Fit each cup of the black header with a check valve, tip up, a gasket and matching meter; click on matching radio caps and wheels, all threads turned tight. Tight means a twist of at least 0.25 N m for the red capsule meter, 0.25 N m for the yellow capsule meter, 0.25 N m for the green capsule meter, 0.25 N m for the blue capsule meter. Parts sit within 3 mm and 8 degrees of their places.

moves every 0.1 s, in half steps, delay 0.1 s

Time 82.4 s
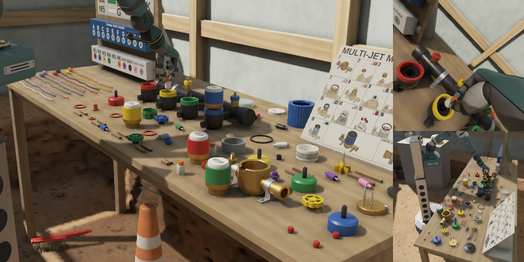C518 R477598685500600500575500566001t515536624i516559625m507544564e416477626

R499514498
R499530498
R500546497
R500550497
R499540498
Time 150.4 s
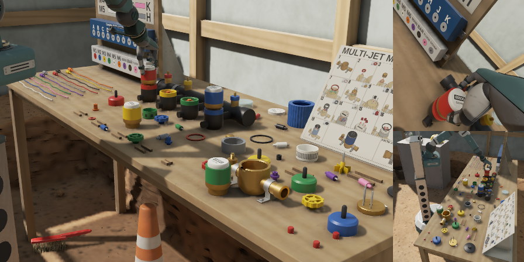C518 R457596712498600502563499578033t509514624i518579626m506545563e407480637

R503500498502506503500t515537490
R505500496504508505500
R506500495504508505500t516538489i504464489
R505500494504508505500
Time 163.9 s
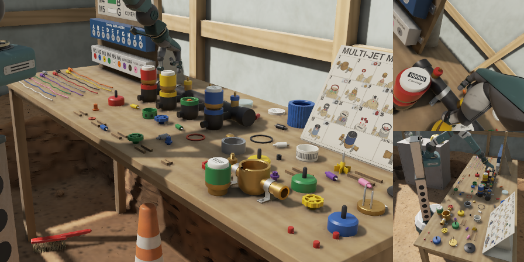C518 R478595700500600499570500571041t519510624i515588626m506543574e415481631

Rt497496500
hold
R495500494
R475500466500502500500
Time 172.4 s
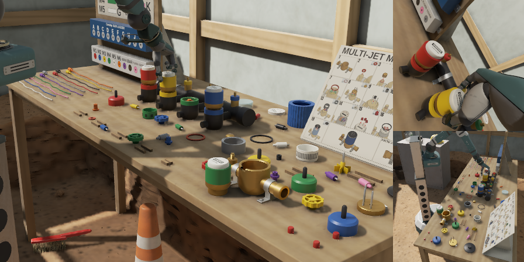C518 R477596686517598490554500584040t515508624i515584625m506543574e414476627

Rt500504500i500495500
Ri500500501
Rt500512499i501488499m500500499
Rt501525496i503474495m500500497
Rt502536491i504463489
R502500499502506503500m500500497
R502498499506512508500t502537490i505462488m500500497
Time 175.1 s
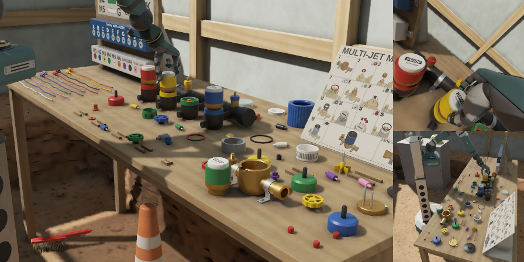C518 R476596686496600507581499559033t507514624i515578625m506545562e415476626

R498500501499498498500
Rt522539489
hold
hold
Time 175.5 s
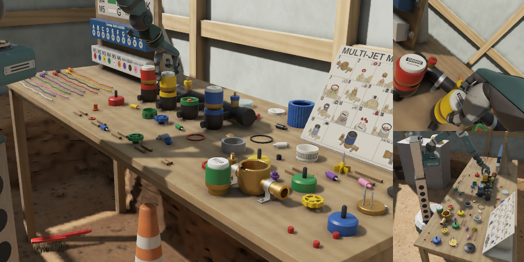C518 R476596687496600506580499560033t510513624i513578625m506545562e415476626

Rt521539488i505466490
Rt515526495i503477495
R502498496t503506500i500494500
R502494496500502500500t499498500i500501500
R502484496496496498500t500496500i500503500
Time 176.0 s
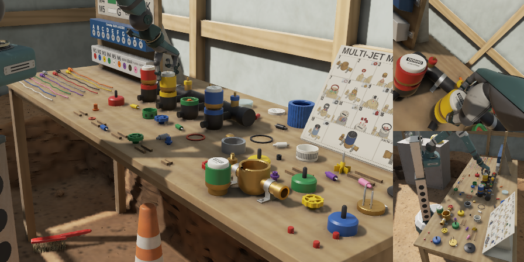C518 R476596687496600506580499559034t510513624i513579625m506545562e415476626

R502468496495492496500t500492500i500505500m500500501
R502444496494488495500t503489500i501511500m500499506
R505424486492490496500t504494500i502508500m500500507
R511412460496500498500t504499500i502503500m500500506
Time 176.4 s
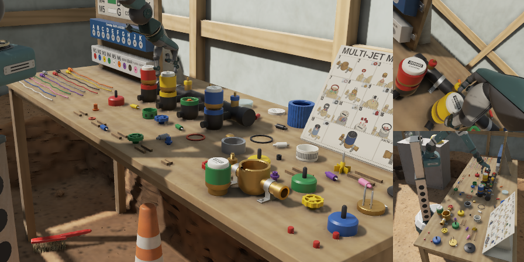C518 R476592687498600504578499563042t510507624i513583625m506545563e413472624

R517418431499510498500m500500506
R520450402500516500500t501502500m500499505
R523486385498520501500t501502500
R525510378498522501500
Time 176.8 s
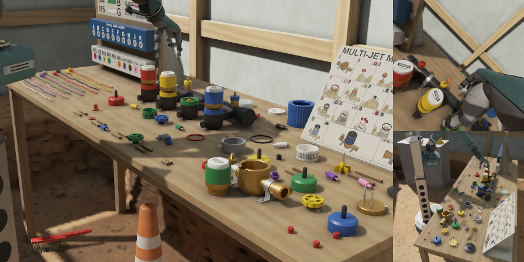C518 R479575674500600501580499560047t514504624i515589625m506544572e407462614

R527518377498524501500m500500501
R527522374498526501500
R529522373500526500500
R529522373500526500500
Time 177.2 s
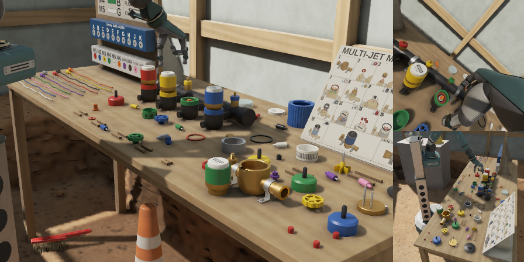C518 R483577652499600501588500548046t515505624i515589625m506543574e408459604

R529522373498526501500
R528522371498526501500
R529522370499528498500
R529520370499528498500
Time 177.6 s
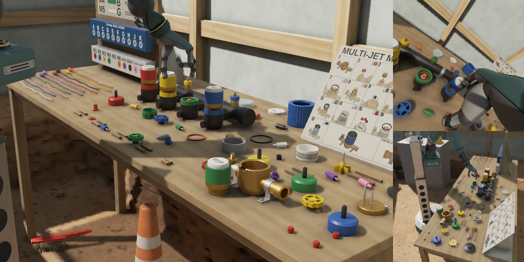C518 R489582624499600501596501528046t515505624i515589625m506543574e412459596

R528520371498528501500
R525522371498526501500
R527522370498526501500
R528522371499526498500
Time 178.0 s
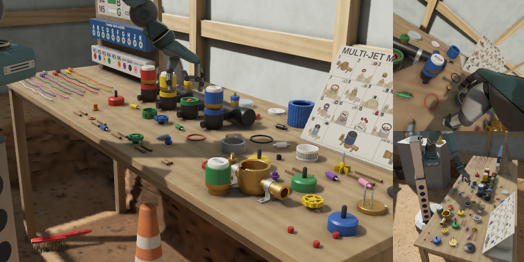C518 R494586599499600501600501509046t515505624i515589625m506543574e417461587

R527522370499526498500
R527522370499526498500
R525520371500526500500
R525520371500524500500
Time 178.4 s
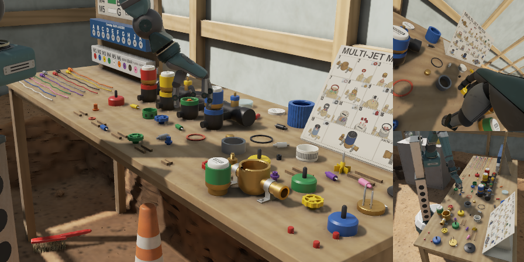C518 R500591573500600501600501490046t515505624i515589625m506543574e422465576

R525520371498524501500
R526522372497522500500
R525522374499522498500
R525520374499520498500
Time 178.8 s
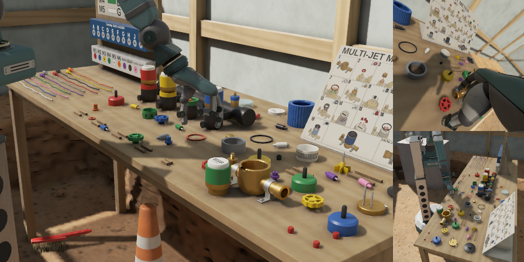C518 R505595548499600501596501473046t515505624i515589625m506543574e426472565

R522520378500520500500
R519518393500516500500
R515514415499512498500
R511508440499508498500
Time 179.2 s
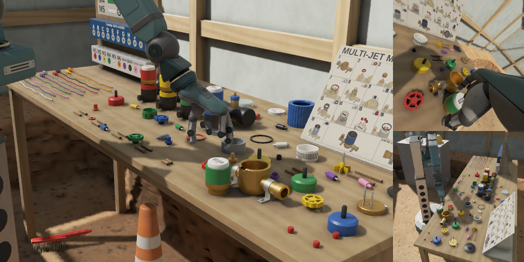C518 R510599526499600501592501461046t515505624i515589625m506543574e429480554

R505504462
R502502482
R500502493500500500500
hold
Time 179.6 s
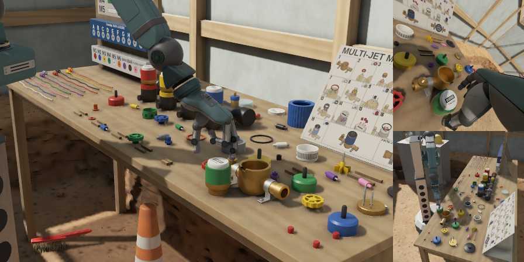C518 R512601515499600501590501457046t515505624i515589625m506543574e430483550

hold
R507512503499498498500
R514526505
R514536505499498498500
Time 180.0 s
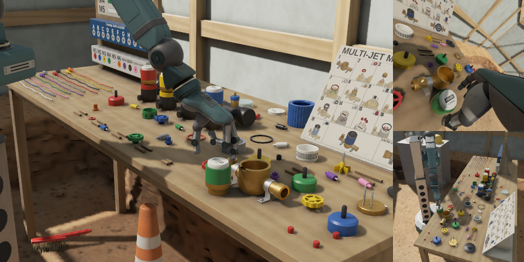C518 R512601515500600500590501457046t515505624i515589625m506543574e431484550

R510534503
R504524502
R501516502
R500508500
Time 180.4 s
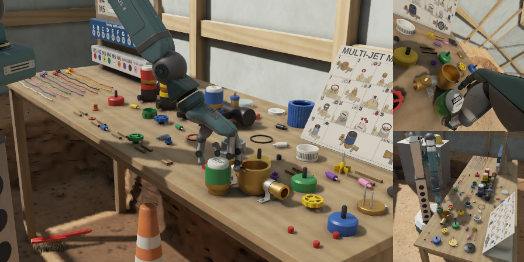C518 R514608516500600500591500458046t515505624i515589625m506543574e434489549

hold
hold
hold
Rt500505500i500495500
hold
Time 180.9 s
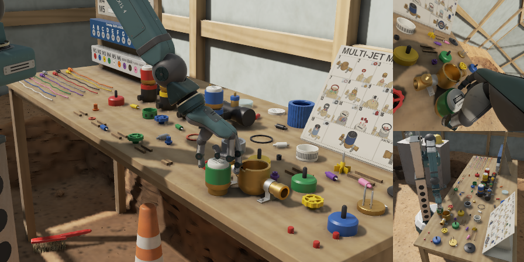C518 R514609516500600500591500458046t515505624i515589625m506543574e434490549

Ri500495500
Rt500504500i500495500
Rt500504500i500495500
Rt500499500i500495500
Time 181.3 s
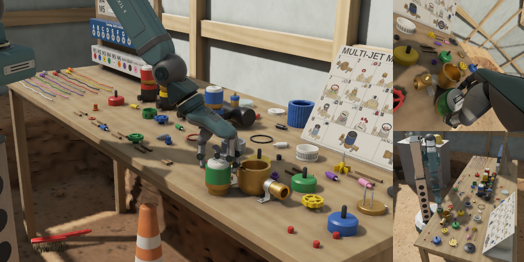C518 R514609516500600500591500458038t515510624i515582625m506543574e434490549

Ri500495500
Rt500506500i500494500m500500499
Rt501515499i501487498m500500497
Rt501522498i502482497
R500492500i502482497m500500497
R500480500t501522497i502480496m500500497
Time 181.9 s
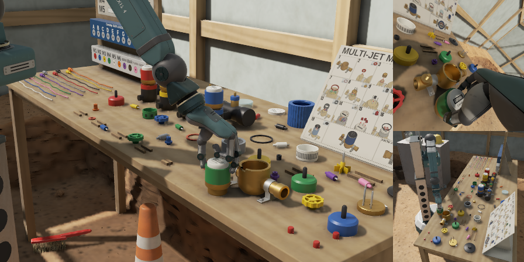C518 R514609516500600500591500458034t515511624i515578625m506544572e434490549

R500458500m500500497
R500434500m500500497
R499408506500498500500
R497390517500496500500m500500497
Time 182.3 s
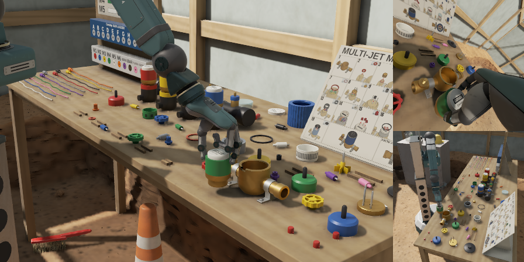C518 R514602516500600500591500458034t515512625i515578625m506544568e431485550

R494390544500492500500
R490406574500488500500m500500497
R487436601500484500500
R485464619501480502500
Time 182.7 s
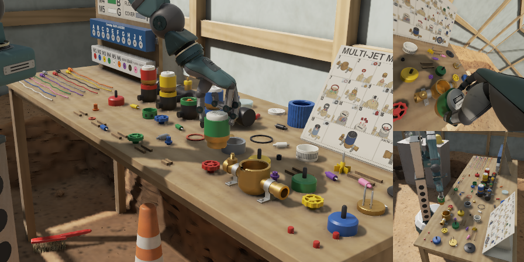C518 R513581524501600499593499462034t515512625i515578625m506544565e423471557

R485484627501478502500i502479496m500501498
R485492629501478502500
R483494631500478500500
R485492632500476500500
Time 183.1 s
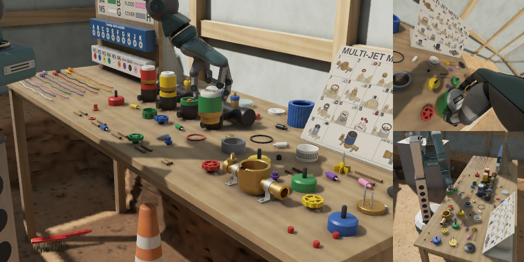C518 R510576548500600499597500476034t515512625i515578625m506544563e418464568

R483492633501476502500
R486492634501476502500
R484494635500474500500
R484494635500474500500
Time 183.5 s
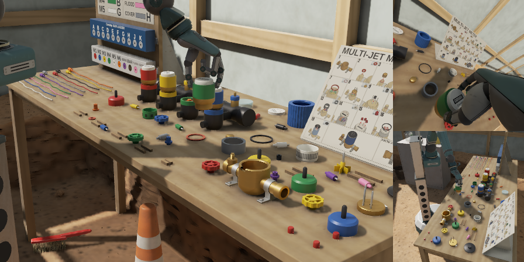C518 R506575574500600499600500493034t515512625i515578625m506545563e415460577

R483492633500474500500
R485490632500474500500
R483492633501474502500
R483494633501474502500
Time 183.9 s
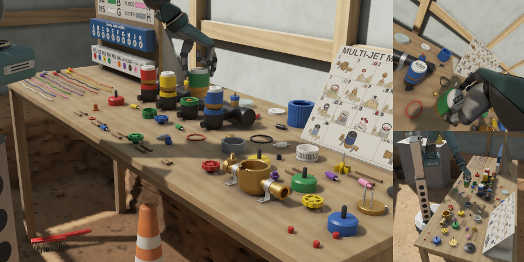C518 R503574600500600499599500512034t515512625i515578625m506545563e413459586

R483492633502474499500
R483492633502474499500
R483494633501476502500
R482496632501476502500
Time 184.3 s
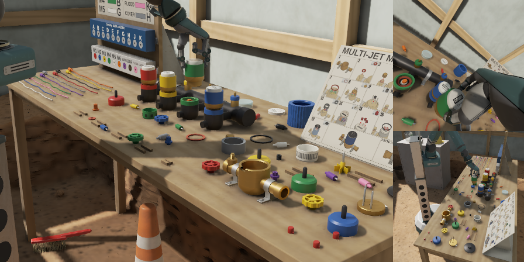C518 R500572626500600499595500530034t515512625i515578625m506545563e412459596

R483514626502478499500
R483540616502480499500
R487564591500484500500
R491576556500490500500
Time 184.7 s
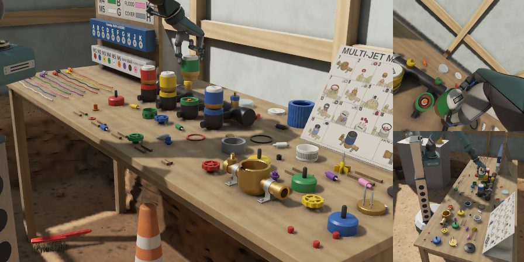C518 R497576651500600500589500545034t515512625i515578625m506545563e414464606

R494568526
R497550510
R500528503
hold
